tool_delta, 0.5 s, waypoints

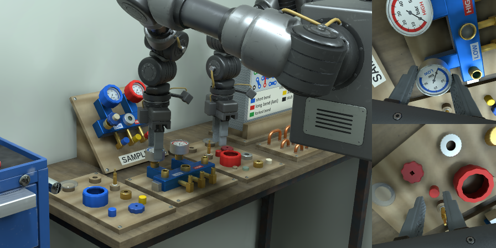R 117 546 1656, 1 100 0, 41 0 -91, 28. L -56 523 1475, 0 100 0, 28 0 -96, 49. Base. Camera 595, 1 29 96, 100 -4 0

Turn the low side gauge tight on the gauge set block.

R500500500 L500500500500500514510 B500500500
